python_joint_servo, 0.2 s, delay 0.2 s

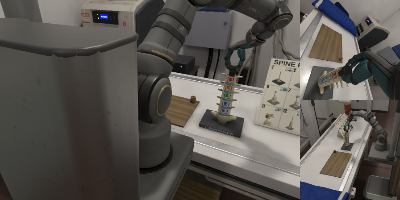R joints 4 34 -36 80 57 79 -105, 515 -133 269, -1 0 -100, 58 81 -1, 25, tips 12 21 104, 20 58 105, 5 58 104. Torso joints 571. Base. Camera -279 -195 515, 78 41 -47, 47 -88 1
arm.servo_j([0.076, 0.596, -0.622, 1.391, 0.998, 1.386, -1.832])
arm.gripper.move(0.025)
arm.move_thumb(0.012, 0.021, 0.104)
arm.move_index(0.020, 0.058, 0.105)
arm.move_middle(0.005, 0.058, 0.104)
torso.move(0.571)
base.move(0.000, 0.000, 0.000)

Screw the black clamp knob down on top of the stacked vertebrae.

arm.servo_j([-0.369, 0.307, -0.879, 1.830, 0.859, 0.673, -1.022])
arm.gripper.move(0.009)
arm.move_thumb(0.014, 0.036, 0.100)
arm.move_index(0.019, 0.050, 0.104)
arm.move_middle(0.005, 0.051, 0.103)
torso.move(0.570)
